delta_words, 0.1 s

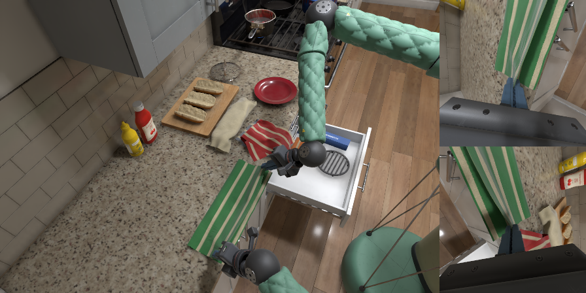R 100 886 633, -66 69 29, -58 -72 39, 2. L -79 887 306, -60 70 40, 61 72 -34, 2. Base. Camera 1366, -6 76 64, 100 8 0

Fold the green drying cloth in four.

R down 3 away 1 tipleft 1 close 2 L down 3 away 1 tipleft 1 close 1 B500500500
